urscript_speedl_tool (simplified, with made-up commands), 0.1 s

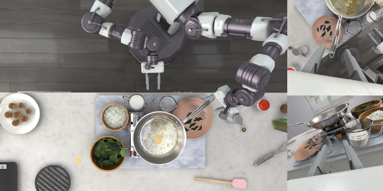R 91 1124 12, 5 24 -97, -99 12 -2, 45. L 338 960 -59, -26 94 -22, -66 0 75, 57. Camera 1228, 4 100 -2, 100 -4 0

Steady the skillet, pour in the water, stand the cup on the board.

halt
